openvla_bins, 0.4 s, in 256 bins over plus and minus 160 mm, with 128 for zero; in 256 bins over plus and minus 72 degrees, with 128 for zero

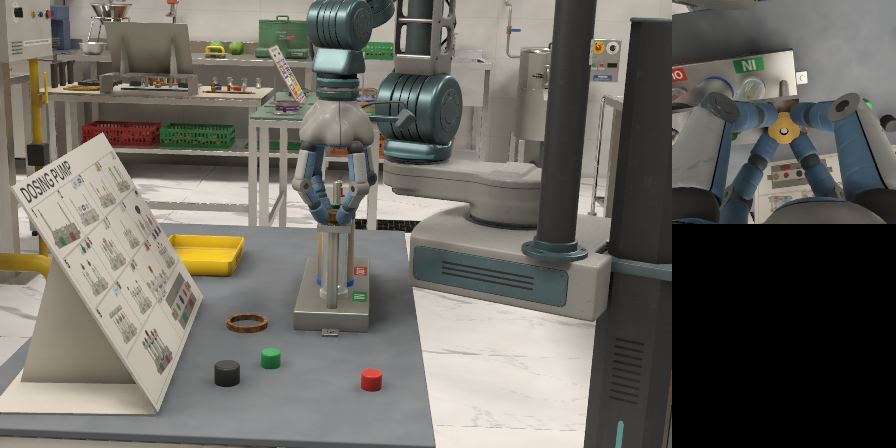R -2 -20 1286, -3 97 24, -81 11 -57, 24, tips 0 -21 156, 21 0 157, 0 21 157, -21 0 157. Base. Camera 463, 3 -97 -24

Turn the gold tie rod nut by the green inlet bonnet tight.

128 128 128 126 211 148 14 128 128 128 128 128 128 128 128 128 128 128 128 128 128 128
